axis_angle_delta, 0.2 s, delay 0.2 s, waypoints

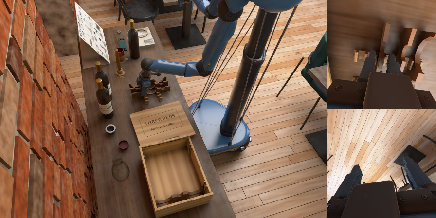R 398 -544 160, -7 -18 -98, 95 -31 -1, 91. L 496 290 50, 15 8 -98, 49 -87 0, 27. Base. Camera 102 1297 1264, 15 -59 -79, -97 -25 0

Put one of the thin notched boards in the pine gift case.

right position: 0.0 0.0 0.0; rotation: 0.03 0.00 1.00 0.5
left position: 0.0 0.0 0.0; rotation: -0.21 0.56 0.80 0.4; gripper: 0.0
base: 0.0 0.0 0.0
